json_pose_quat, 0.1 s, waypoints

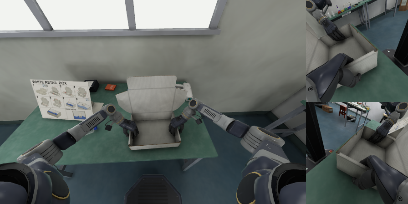R 412 -160 789, -29 -6 -95, -14 99 -2, 14, tips 15 33 124, 21 63 126, 4 62 125, -13 63 122, -30 61 109. L 389 146 788, -29 2 -96, -1 100 3, 7, tips 16 -39 121, 21 -61 124, 4 -61 124, -12 -60 122, -30 -61 109. Base. Head 0 48. Camera 105 -1 1449, 67 0 -74, 0 -100 0
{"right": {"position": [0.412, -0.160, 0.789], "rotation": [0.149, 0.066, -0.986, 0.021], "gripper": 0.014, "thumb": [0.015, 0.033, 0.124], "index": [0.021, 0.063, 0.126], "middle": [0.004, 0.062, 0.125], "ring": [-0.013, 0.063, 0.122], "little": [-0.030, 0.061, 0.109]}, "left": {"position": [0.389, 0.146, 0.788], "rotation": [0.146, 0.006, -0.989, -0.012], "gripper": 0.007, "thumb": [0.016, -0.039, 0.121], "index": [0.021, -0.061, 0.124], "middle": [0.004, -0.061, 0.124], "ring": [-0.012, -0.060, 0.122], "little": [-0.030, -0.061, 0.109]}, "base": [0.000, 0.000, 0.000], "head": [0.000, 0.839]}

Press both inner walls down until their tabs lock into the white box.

{"right": {"position": [0.415, -0.159, 0.785], "rotation": [0.151, 0.063, -0.986, 0.014], "gripper": 0.016, "thumb": [0.015, 0.031, 0.125], "middle": [0.004, 0.063, 0.126], "little": [-0.027, 0.065, 0.109]}, "left": {"position": [0.391, 0.146, 0.788], "rotation": [0.161, 0.008, -0.987, -0.006], "gripper": 0.008, "thumb": [0.015, -0.036, 0.123], "middle": [0.004, -0.063, 0.125], "ring": [-0.012, -0.062, 0.121], "little": [-0.027, -0.064, 0.109]}, "head": [0.003, 0.835]}
